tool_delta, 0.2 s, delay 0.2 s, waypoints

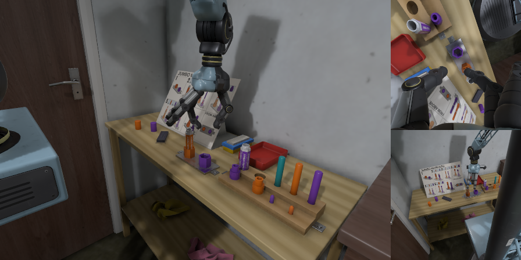R 43 226 654, -3 100 -1, -99 -3 -15, 38, tips 0 -32 176, 30 123 159, 0 30 178, -30 123 159. Camera 1179, 0 36 93, 100 -1 0

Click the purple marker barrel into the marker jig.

R572425498500500498499t500500500i500502499m500500500r500502499
